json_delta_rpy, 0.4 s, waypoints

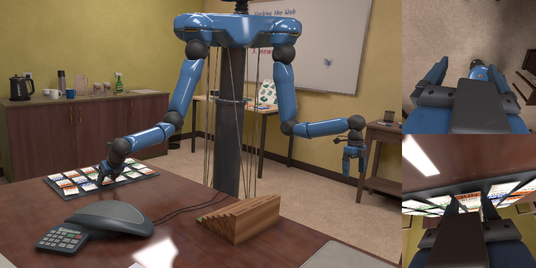R 338 -613 35, -48 -37 -80, 61 -79 0, 53. L 384 489 88, 8 7 -99, 38 -93 -4, 94. Base. Camera 1681 -334 598, -96 9 -25, 9 100 3

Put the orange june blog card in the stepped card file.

{"right": {"position": {"x": 63.8, "y": 125.4, "z": 51.6}, "rotation": {"roll": 13.4, "pitch": -19.3, "yaw": -1.2}, "grip": 0.51}, "left": {"position": {"x": -0.1, "y": 0.1, "z": -0.1}}, "base": {"forward": 0.1, "left": 0.2, "turn_left": 0.0}}
